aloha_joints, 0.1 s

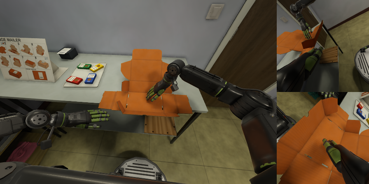R joints 74 29 -78 84 82 -81 -34, 496 -107 855, 0 -39 -92, 5 92 -39, 29, tips 56 104 74, 27 143 96, 3 151 105, -18 144 97, -40 124 84. L joints 36 99 -73 131 108 -21 -51, 280 281 825, 5 -9 -99, -51 85 -11, 30, tips 55 -104 74, 27 -143 97, 5 -154 102, -18 -145 97, -40 -121 88. Torso joints 383. Base. Head 6 49. Camera 98 10 1350, 66 7 -75, 10 -99 0
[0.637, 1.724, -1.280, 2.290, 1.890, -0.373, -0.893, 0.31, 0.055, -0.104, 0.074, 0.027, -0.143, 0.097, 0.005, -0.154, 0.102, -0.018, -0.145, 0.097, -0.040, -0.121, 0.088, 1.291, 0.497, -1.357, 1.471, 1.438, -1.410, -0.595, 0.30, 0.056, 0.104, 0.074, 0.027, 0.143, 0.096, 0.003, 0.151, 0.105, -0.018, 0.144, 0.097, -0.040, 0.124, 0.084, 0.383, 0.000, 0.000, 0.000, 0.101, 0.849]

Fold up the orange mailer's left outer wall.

[0.639, 1.720, -1.276, 2.287, 1.889, -0.381, -0.889, 0.31, 0.055, -0.104, 0.074, 0.026, -0.144, 0.096, 0.004, -0.154, 0.102, -0.018, -0.145, 0.097, -0.040, -0.123, 0.085, 1.293, 0.473, -1.387, 1.450, 1.427, -1.448, -0.595, 0.14, 0.056, 0.104, 0.075, 0.027, 0.143, 0.097, 0.013, 0.138, 0.116, -0.018, 0.144, 0.097, -0.040, 0.124, 0.084, 0.383, 0.000, 0.000, 0.000, 0.101, 0.849]
